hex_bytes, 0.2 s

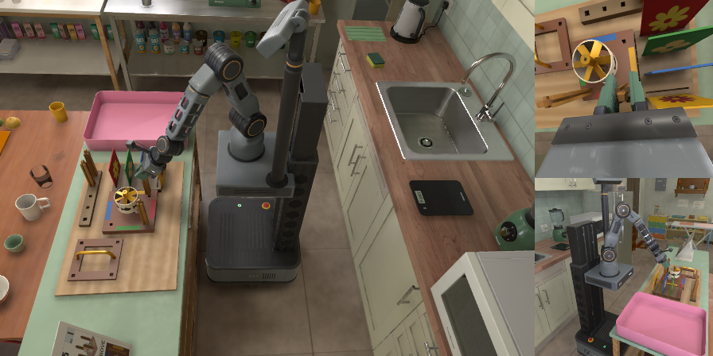R -381 1158 925, -64 77 -6, -9 0 100, 19. Base. Camera 1336, 6 78 62, 100 -7 0

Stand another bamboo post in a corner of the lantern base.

7A9800861800800800FFF800800800
